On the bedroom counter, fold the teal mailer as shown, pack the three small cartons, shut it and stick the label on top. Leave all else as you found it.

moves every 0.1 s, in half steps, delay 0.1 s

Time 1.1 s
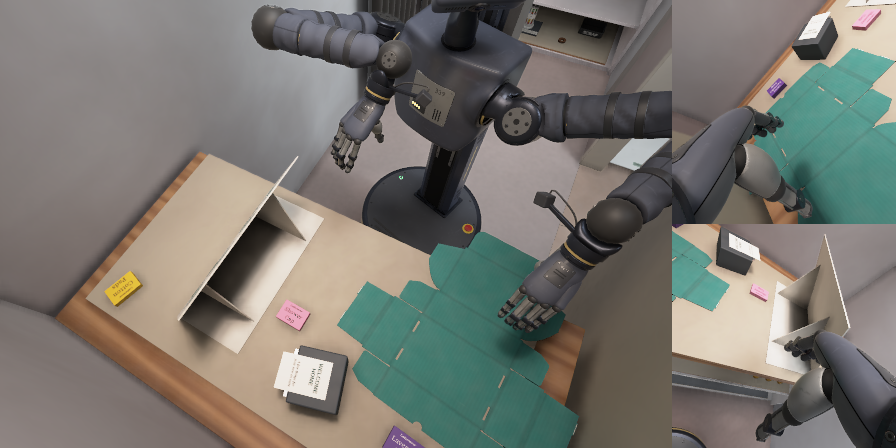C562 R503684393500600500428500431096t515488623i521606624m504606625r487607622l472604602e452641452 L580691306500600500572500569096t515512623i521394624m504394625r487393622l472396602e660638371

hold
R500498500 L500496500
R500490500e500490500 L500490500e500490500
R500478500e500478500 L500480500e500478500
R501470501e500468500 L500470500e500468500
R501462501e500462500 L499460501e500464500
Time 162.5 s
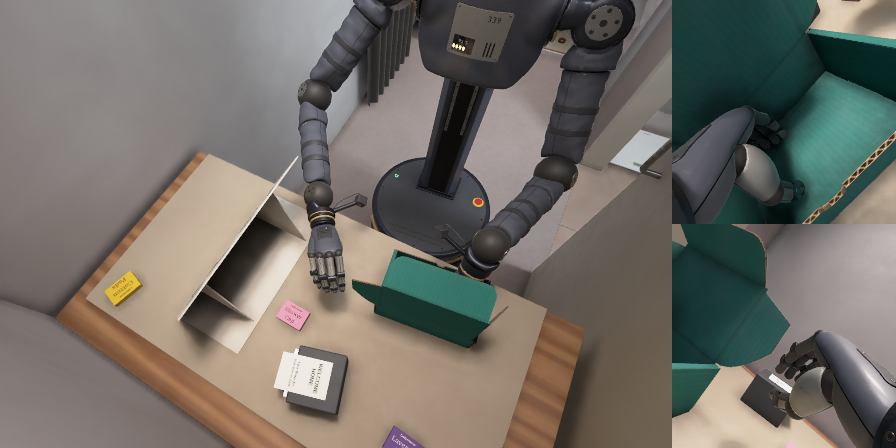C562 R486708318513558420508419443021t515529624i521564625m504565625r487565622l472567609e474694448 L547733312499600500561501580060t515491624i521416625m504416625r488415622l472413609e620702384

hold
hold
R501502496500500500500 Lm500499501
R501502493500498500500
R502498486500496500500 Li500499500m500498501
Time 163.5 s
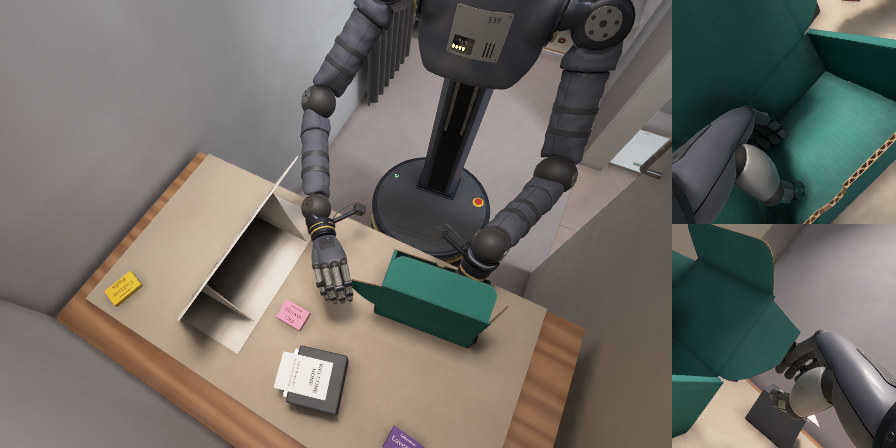C562 R492706313522556420515417446020t515529624i521564625m504565625r487565622l472567609e474690442 L548733312500600500560500580061t515491625i521415625m504416625r488415622l472413609e620702384

R539500528506496503500
R544498535512498505500 Lt502499500i500501500
R549494532519498506500 Lt502494500i500503500m500501500
R552492526523498508500i501502500 Lt503489500i500506500m500503500
R551494515526494508500i501503501 Lt503485499i500508500m500504500
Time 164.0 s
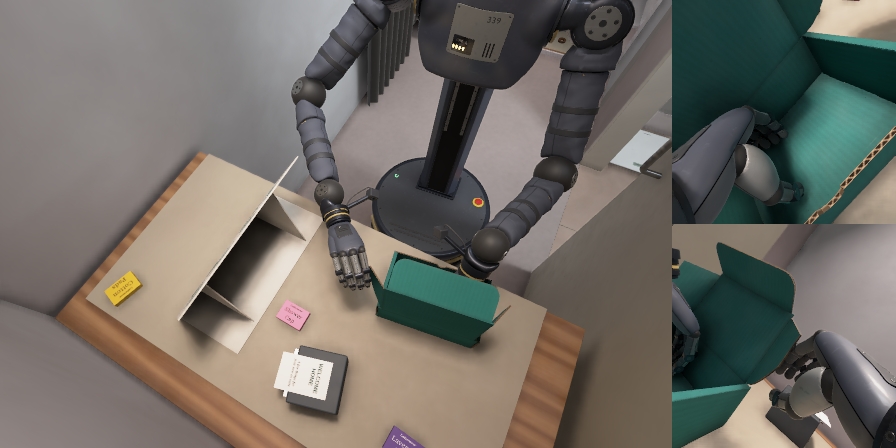C562 R503705322521566428519425436020t515529624i521564625m504565625r487565622l472567609e465684447 L548733312500600500561500580061t513492624i521417625m504415625r488415622l472413609e620702384

R551498504527488509500 Lt503487500i500506500
R545500490522482509500 Lt502490500i500503500m500502500
R542500479514478505500 Lt502495500i500501500
R534502475509478503500 Lt502498500i500498500m500498500
R525502476504482501500i500502500 Lt501500500
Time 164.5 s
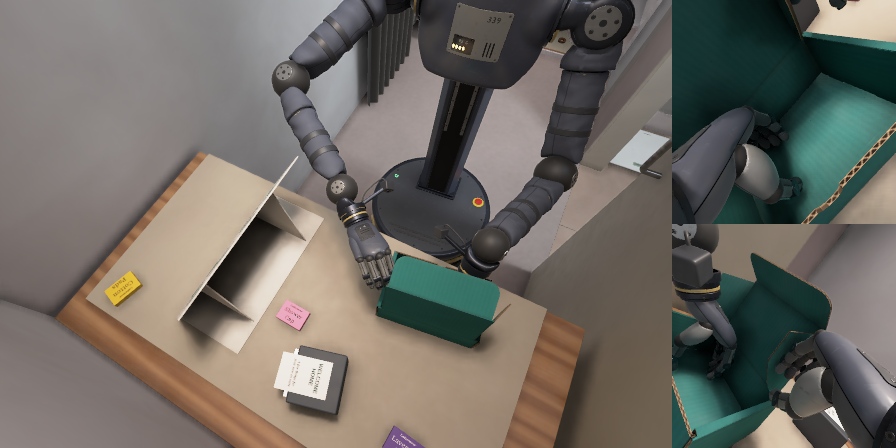C562 R515705321527578444534438430021t515529624i521565626m504564625r487565622l472567609e460663433 L548733312500600500561500580052t514486624i521420625m504418625r488415622l472413609e620702384

R509502487501492501500 Lt501501500i500498500
R497502500500502500500i499500500m500501501 Lt501502500i500498500
R485502510500510500500i500499500m500502501
R477504516501516501500i500499500 L503524503t501502500m500498500
R472504515501516501500 Lt501503501i500497500
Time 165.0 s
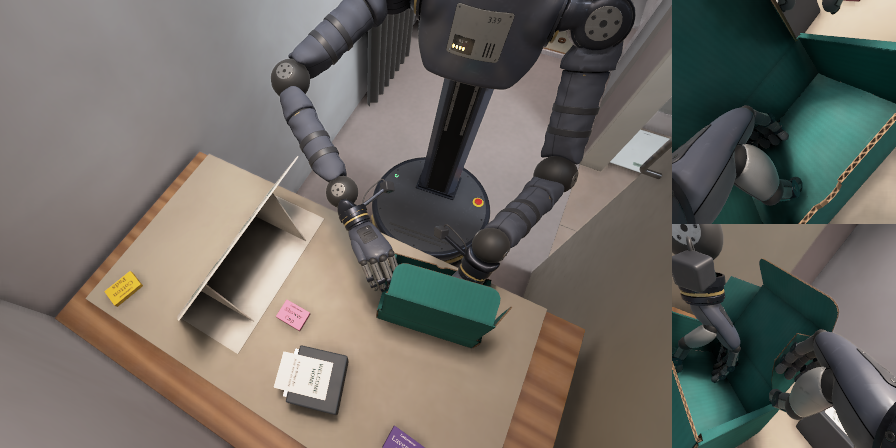C562 R514705322525579443532438428021t515529624i521564625m504565625r487565622l472567609e459663435 L548733312499600500561501580053t514486624i521419625m504417625r488415622l472413609e620702384

R475504509500514500500
R476504505500512500500
R477504504500510500500
R473502502500510500500
R472502504501508499500
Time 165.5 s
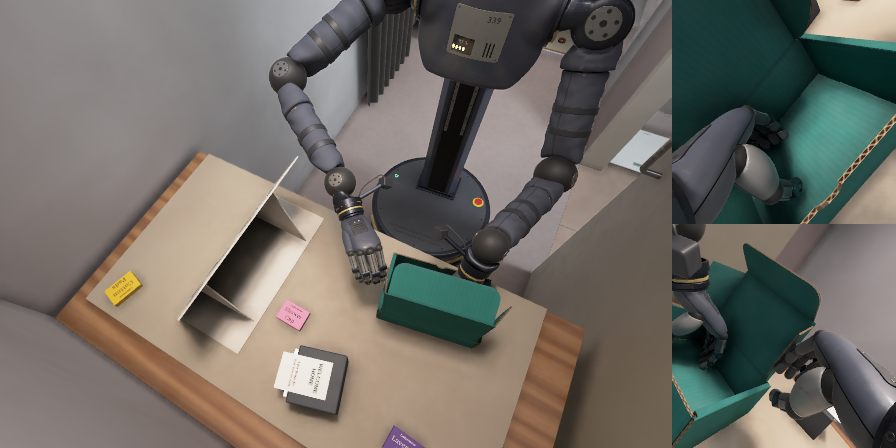C562 R507705325518578441523438425021t515529624i521564625m504565625r487565622l472567609e457667441 L547733312500600500561500580055t513487624i521417625m504416625r488415622l472413609e620702384

R475502504
R480502504
hold
R497502497
hold
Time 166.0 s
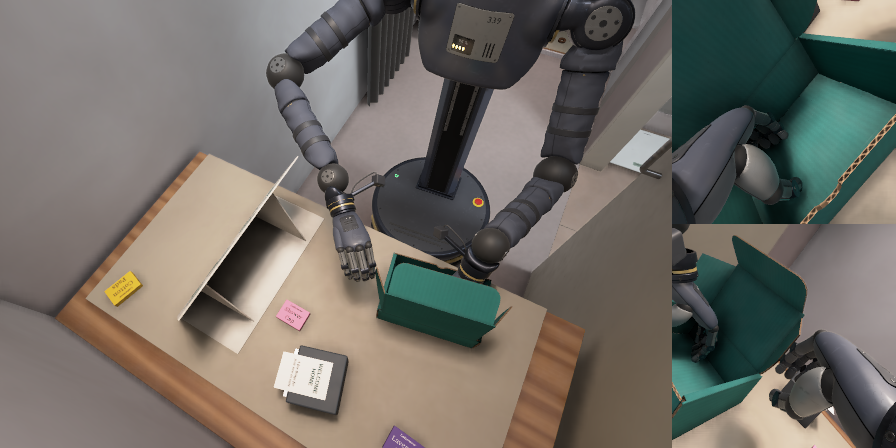C562 R503705326518579441522438425021t515529624i521564625m504565625r487565622l472567609e455667443 L547733312500600500561500580055t513486624i521417625m504416625r488415622l472413609e620702384

hold
hold
R496494502500506500500 L503508503
R490482507500512500500 L503490503
R485466519501520499500e485488519 L503458500
R481452529504528498500t500496500i500505500m500504500r500505500l500504500 L501424501t501502500i500499500
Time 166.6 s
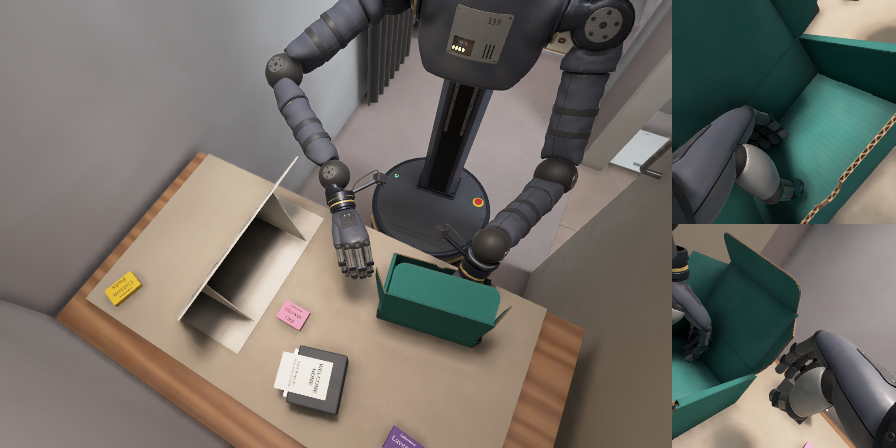C562 R500701328513579440515439423021t515529624i521564625m504565625r487565622l472567609e453666446 L548730312500600501561499580058t515489625i521416625m504415625r488415622l472413609e620701383

R477442533503532500500t500487500i500513500m500512500r500511500l500513500 L503410508
R476438532504534498500t500480500i500520500m500520500r500518500l499520500 L506414517
R467436527508530497500t500475500i500525500m500521500r500523500l500521498 L513430539t500501500
R460432520515526495500t500475500i500524500m500523500r500519500l501519495 L519450559t500505500i500496500m500496500r500496500l500497499
R451424512521520495500m500517500r500517499 L512472558497498503500l500496499
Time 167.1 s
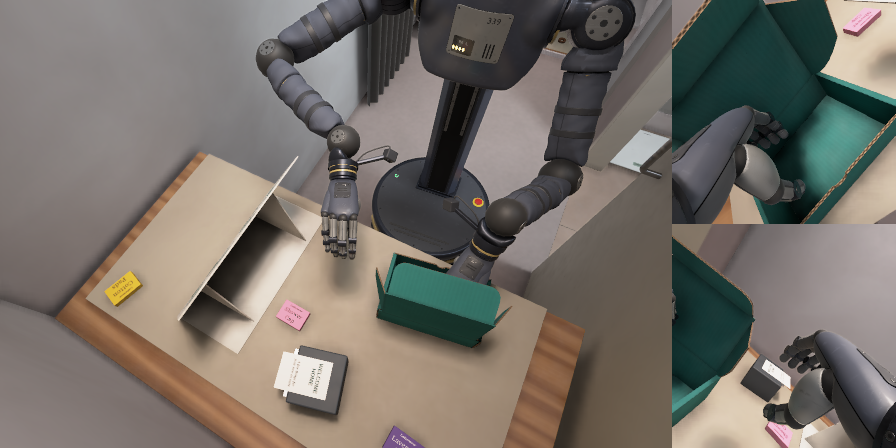C562 R491684336498583444490444417076t515501625i521593626m504591626r487590622l472592608e449657450 L550709321500600500561500580062t515491625i521415625m504415625r487414622l472412609e622700381

R442420506528516493500i500508499r500511499e483414495 L502486548493496504500
R438420502531514493500e488408492 L491494560489494509500l500499500
R439420501534512493500r500503500e497424489 L486492580483494512500
R441418499534512493500e505434480 L486490591481492512500e510516539
R445418498532512495500e512436473 L488488587482492513500e512534560
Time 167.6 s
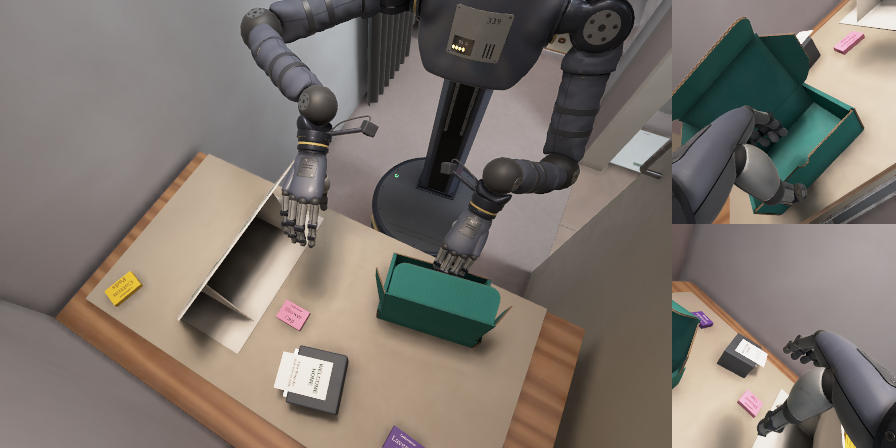C562 R475662338498596471475471408093t515493624i521601625m504601626r487602621l473599605e447636447 L548705339491599487555516582068t515495625i521412625m504412625r487411622l472409609e626707392

R449424496531510496500 L492494567486494512500e502532559
R453430495530510498500 L493496543490496507500
R466448496523508499500 L495500520
R479466497514504499500 L499500504
R489484498
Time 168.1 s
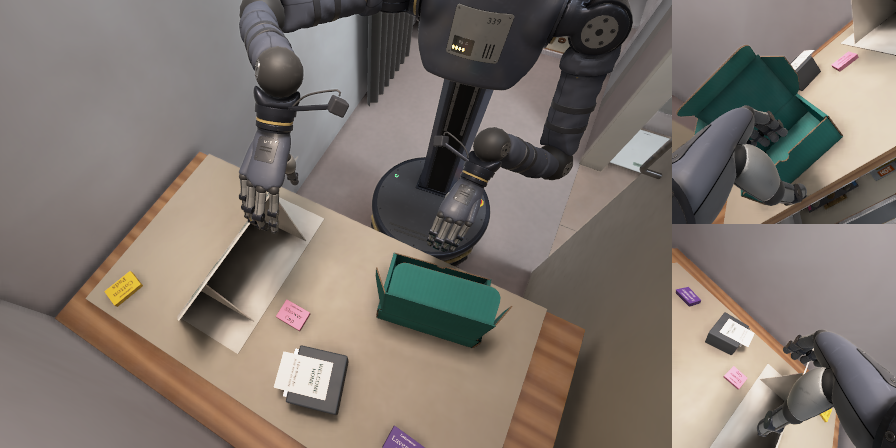C562 R464645338499600494468494406093t515493624i521601625m504601626r487602622l473599605e452623438 L547704349486597478551526582068t515495625i521412625m504412625r487411622l472409609e627712401

hold
hold
hold
hold
L501500501
R501500501 L502498504
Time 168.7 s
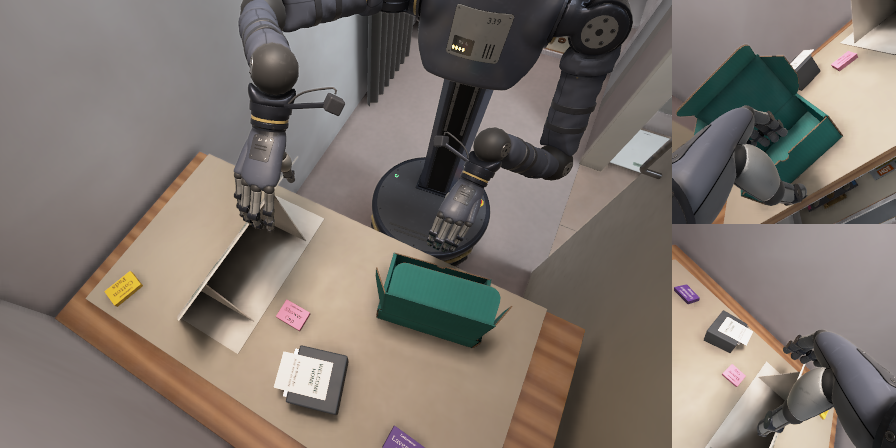C562 R463645338499600494468494406093t515493624i521601625m504601626r487602622l473599605e452623438 L547704349486597479551526582068t515495625i521412625m504412625r487411622l472409609e627712401

R500500503 L500498506
hold
hold
hold
B500500497
B500500485
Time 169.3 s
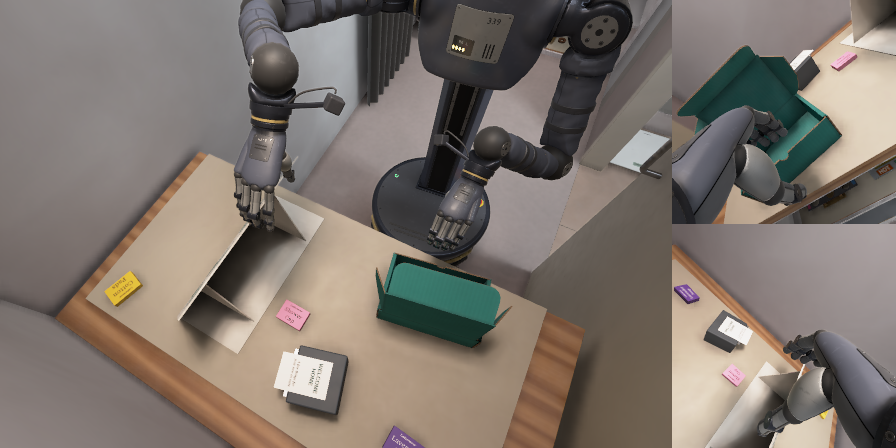C562 R463645338499600494467494406093t515493624i521601625m504601626r487602622l473599605e452623439 L546704350486597479551526582068t515495625i521412625m504412625r487411622l472409609e627712401

B500500468
R496500504500502500500 B500500452
R493500507 L496498504 B500500441
R496498504500500500500 B500500436
R500498503 B500500436
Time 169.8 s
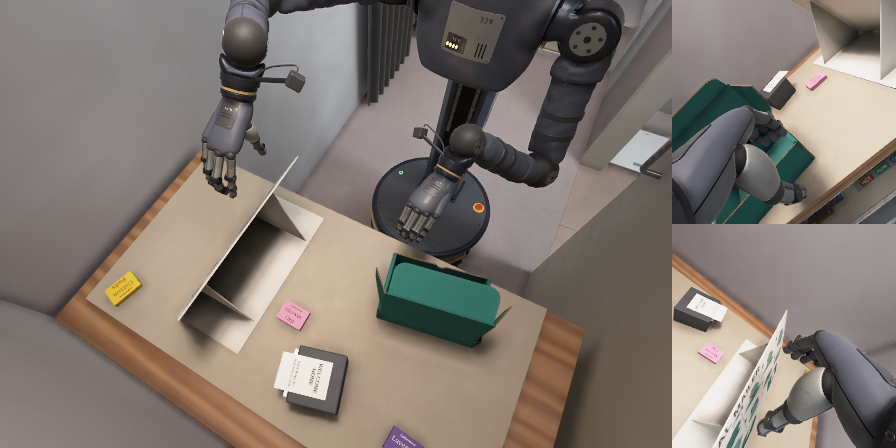C562 R440645363498600495450495414093t515493624i521601625m504601626r487602622l473599605e448623463 L525704359482597482565525571068t515495625i521412625m504412625r487411622l472409609e613712394

B500500442
L501500499 B500500452
R503500497 B500500467
B500500484
R504500493 L504500496 B505500496
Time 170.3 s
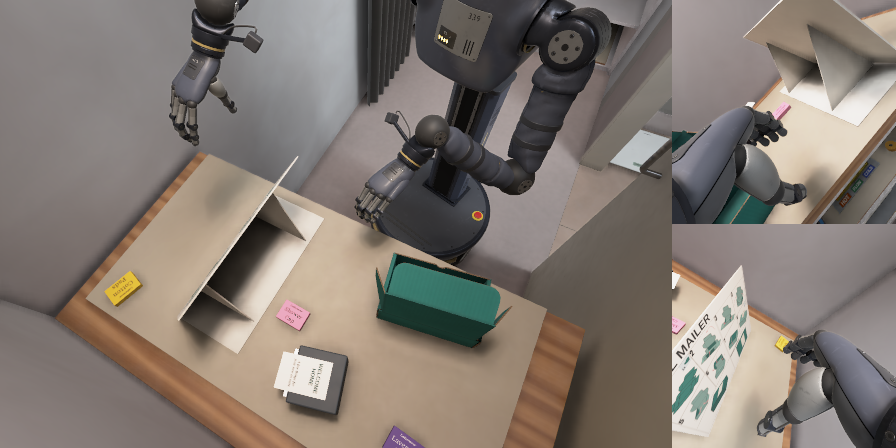C562 R425645387497600495437494422093t515493624i521601625m504601626r487602622l473599605e448623484 L507704369480597485576526560068t515495625i521412625m504412625r487411622l472409609e600712390

B516500501
B530500501
B543500500
L491506495 B553500499
B558500499
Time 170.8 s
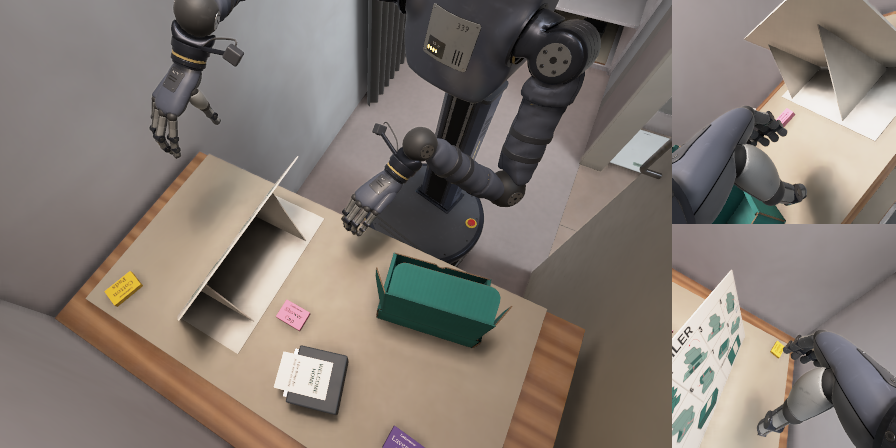C562 R413645373497600495437494422093t515493624i521601625m504601626r487602622l473599605e436623470 L495704356479597485576526560068t515495625i521412625m504412625r487411622l472409609e588712377

B559500499
B556500499
B550500499
B540500500
B528500500
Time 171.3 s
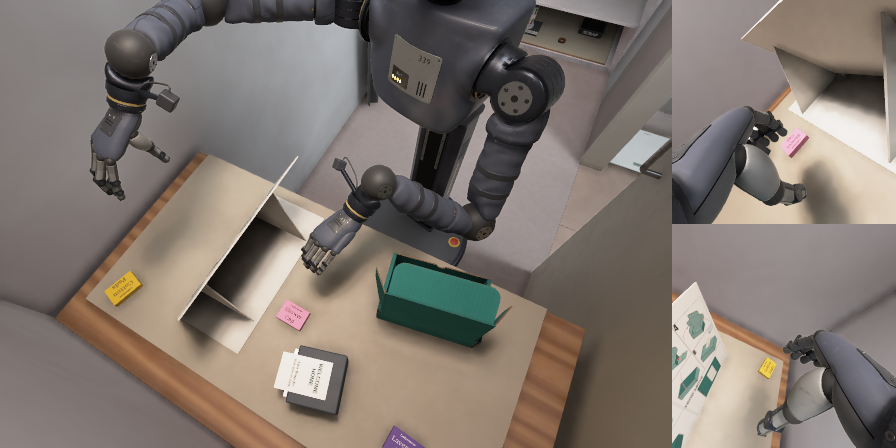C562 R392646352497600496437495423093t515493624i521601625m504601626r487602622l473599605e416623450 L474704335480597485576525560068t515495625i521412625m504412625r487411622l472409609e568712357

B513500500
hold
hold
hold
hold
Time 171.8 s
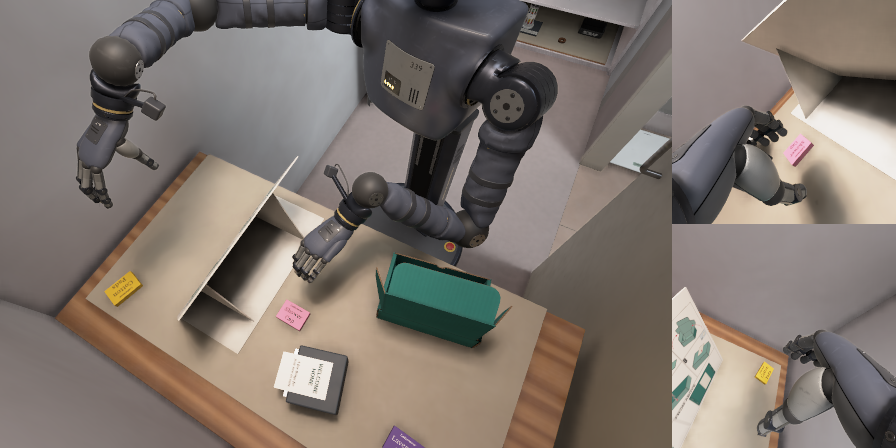C562 R391644351497600495437494423093t515493624i521601625m504601626r487602622l473599605e414623448 L473703333479597485576526560068t515495625i521412625m504412625r487411622l472409609e565712354

hold
hold
hold
L496504493501496499500e497492483
L485514478504490496500e488486469
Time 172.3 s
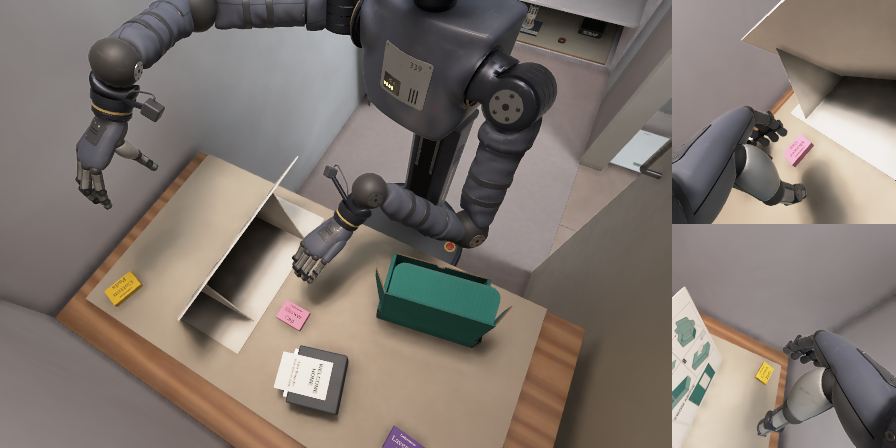C562 R390645350497600495437494423093t515493624i521601625m504601626r487602622l473599605e414623448 L472704332480597485575525561068t515495625i521412625m504412625r487411622l472409609e565711353

L472526460508484491500e471482467
L463534449511478488500e458476463
L457538444512474487500e453466456
L457538441512472487500e453456448
L460538441512474487500e453452448
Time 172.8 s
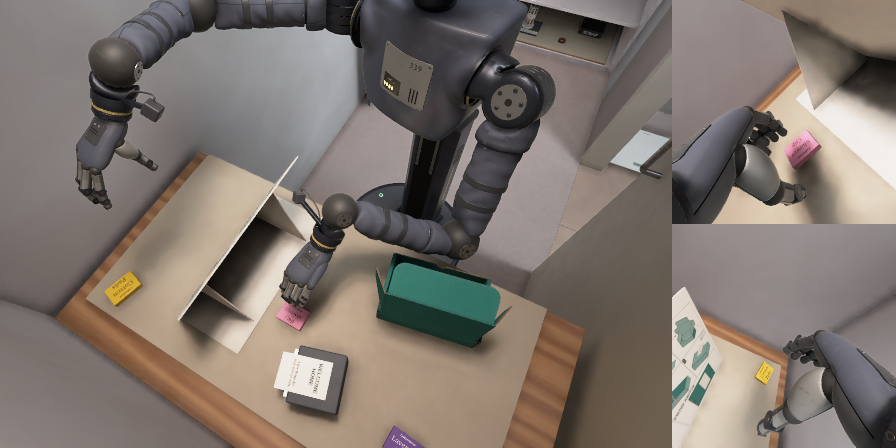C562 R390645350497600495437494423093t515493624i521601625m504601626r487602622l473599605e414623448 L463714319494599492562510577068t515495625i521412625m504412625r487411622l472409609e554703341

L464536442511476488500e453454456
L472526457508480491500e462466476
L481516474505486494500
L491508489
hold
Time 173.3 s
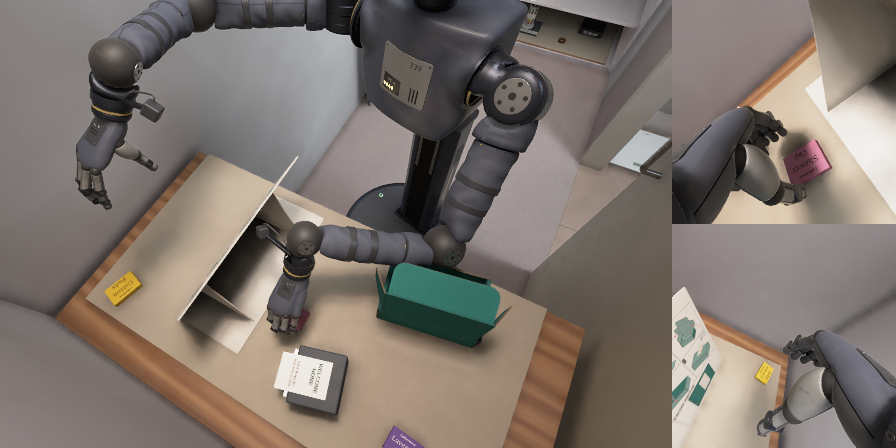C562 R390645350497600496437494423093t515493624i521601625m504601626r487602622l473599605e414623448 L456720309502600499550500587068t515495625i521412625m504412625r487411622l472409609e545695336

hold
hold
L501508499
L500520500
L500532500
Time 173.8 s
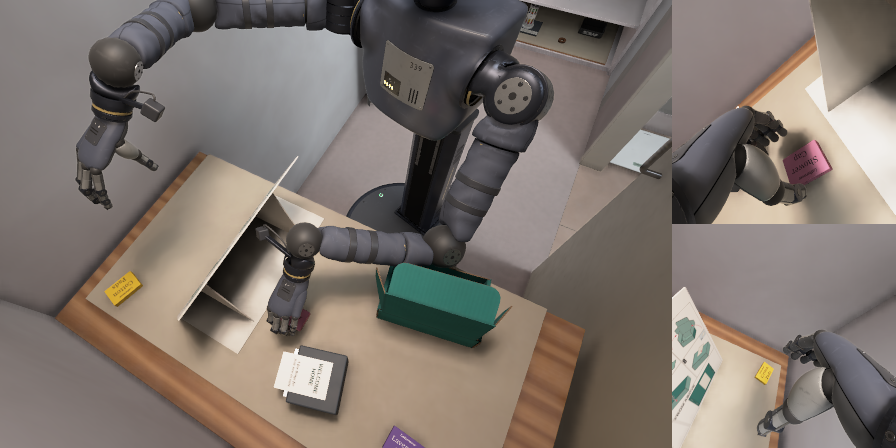C562 R390645350497600496437495423093t515493624i521601625m504601626r487602622l473599605e414623448 L456722309502600499550500587068t515495625i521412625m504412625r487411622l472409609e545696336

L500542500500498500500
L500542500
L500538500
L501524499
L501514499
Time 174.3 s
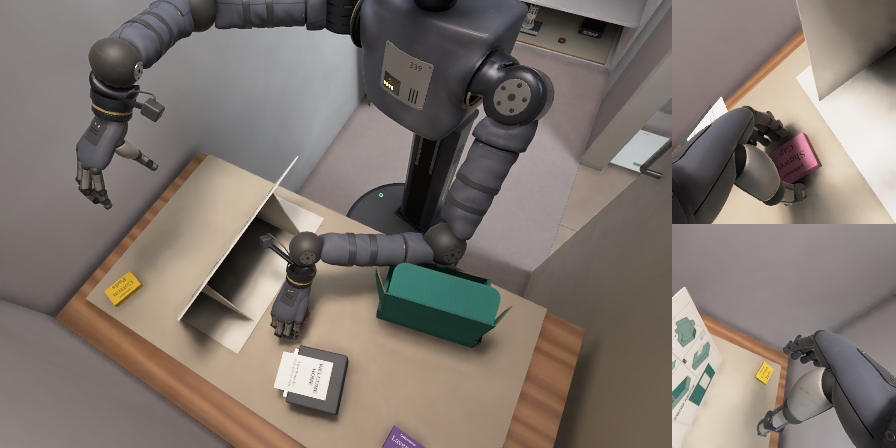C562 R390645350497600496437495423093t515493624i521601625m504601626r487602622l473599605e414623448 L456732309502600499549500587068t515495625i521412625m504412625r487411622l472409609e547699339

hold
hold
Lt500497499i500505500m500504500r500504500l500505501
Lt500496499i500506500m500505500r500505500l500506501
Lt500495500r500505500l500506500
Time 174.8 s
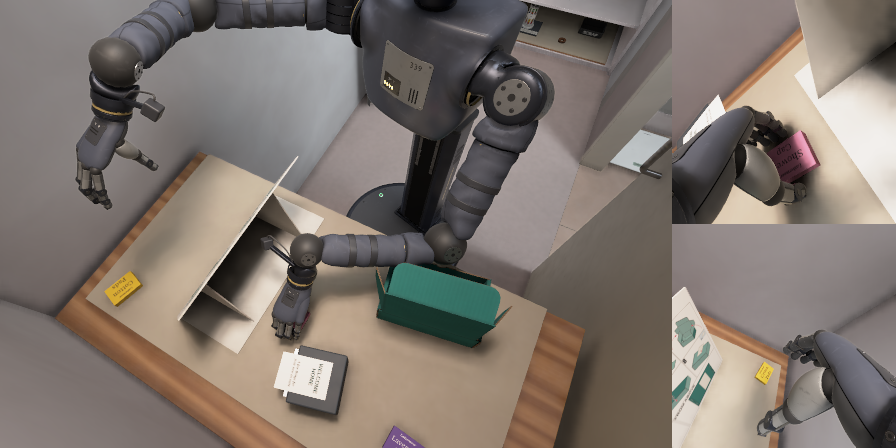C562 R390645350497600496437495423093t515493624i521601625m504601626r487602622l473599605e414623448 L456733309502600499549500587062t515493624i521416625m504415625r488414622l472414610e547699339

Lt500494500i500505500m500505500r500505500l500504500
Lt500494500i500505500m500505500r500505500l500504500
Li500505500r500505500l500505500
Lt500496500i500505500m500505500r500505500
Lt500496500i500505500m500504500r500505500l500504500
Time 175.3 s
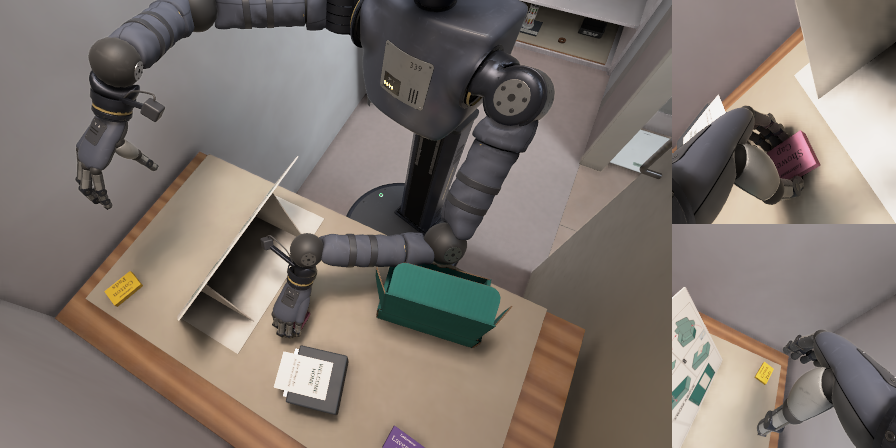C562 R390645350497600496437495423093t515493624i521601625m504601626r487602622l473599605e414623448 L456733309502600499549500587049t515486624i521422625m504421625r488422622l472421609e547699339

Lt500500501i500499500m500504500r500505500l500504500
Li501500500m500499500r500505500l500504500
Lt500494500i500502500m500499500r500501500
Lt500489499i500505500m500501500r500502500
Lt500487498i499506499
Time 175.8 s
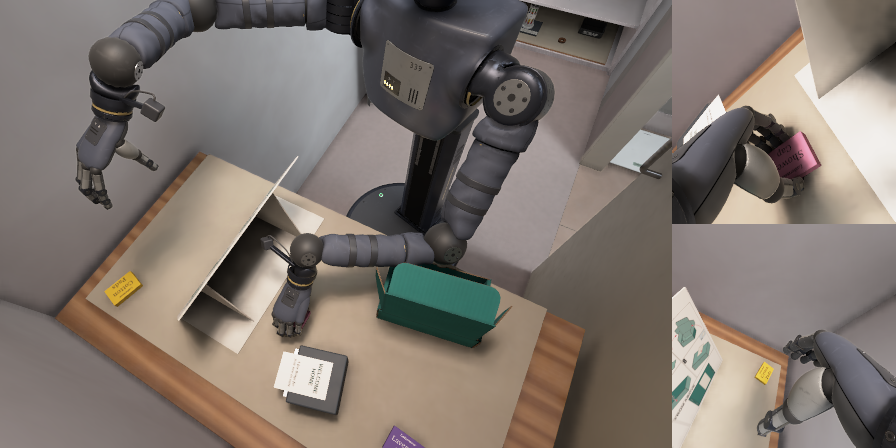C562 R390645350497600496437495423093t515493624i521601625m504601626r487602622l473599605e414623448 L456733309502600499549500587048t516485625i521423626m504423625r487424622l472426609e547699339

Lr500503499
Lt500488498i500508499m500504499l500502500
hold
hold
L501476501
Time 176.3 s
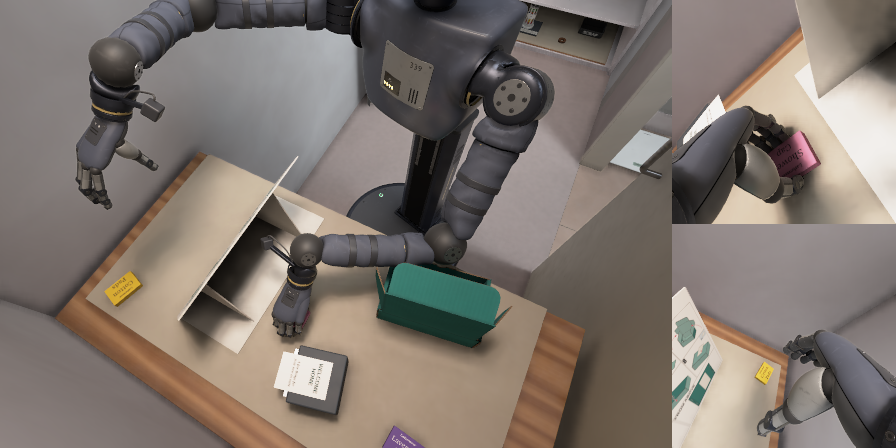C562 R390645350497600496437495423093t515493624i521601625m504601626r487602622l473599605e414623448 L456733309502600499549500587046t516485624i521424625m504424625r487425621l472427609e547699339

L502456504
L502466515499504501500
L505486532496510502500
L515494557494516503500
L520492579493520504500e536522509
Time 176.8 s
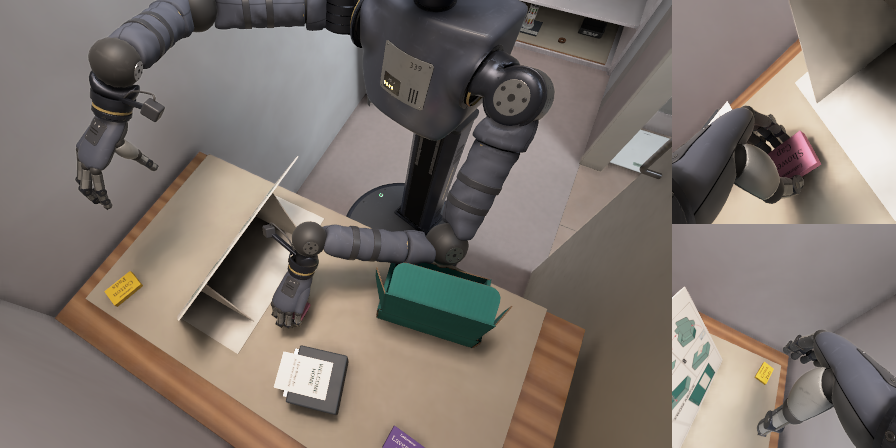C562 R390645350497600496437495423093t515493624i521601625m504601626r487602622l473599605e414623448 L458726316500600496555503583046t516485624i521424625m504424625r487425621l472427609e550700339

L529488590492524503500e541520508
L534482589490526505500e543518510
L539476591489526503500e541516508
L540472589489526503500
L537468586492526503500t499488499
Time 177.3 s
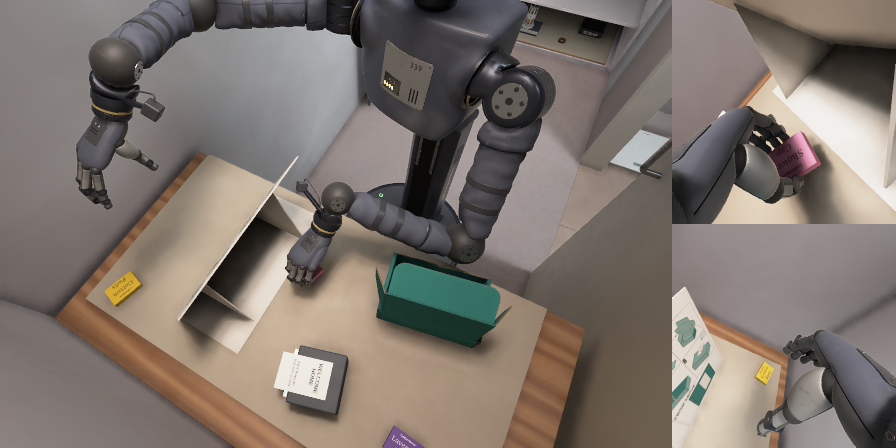C562 R390645350497600496437495423093t515493624i521601625m504601626r487602622l473599605e414623448 L467720340494599486573514567046t516485624i521424625m504424625r487425621l472428609e561705341

L531464587495524506500
L520460587499524507500
L512458587500522508500e492506512
L509458585502520510500e485504513
L506460576502520510500
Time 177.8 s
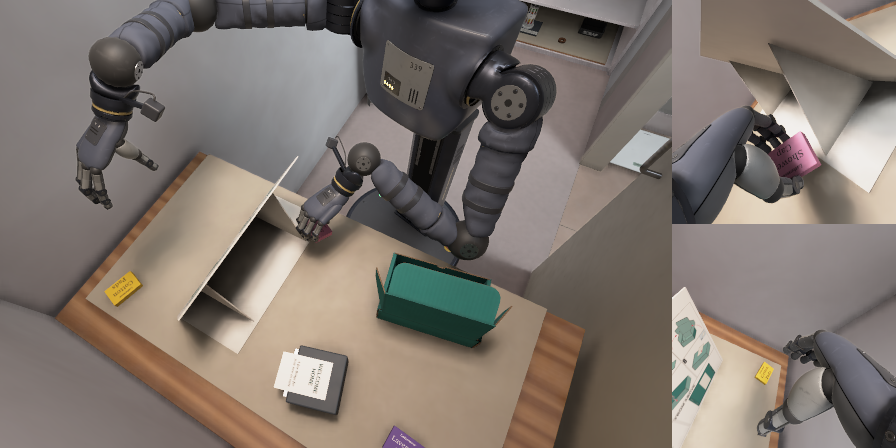C562 R390645350497600496437495423093t515493624i521601625m504601626r487602622l473599605e414623448 L472709364483598486584522549046t515485625i521425625m504424625r487425621l472428609e561707345

L506470558503516506500
L504480537502510504500
L502490518
hold
hold
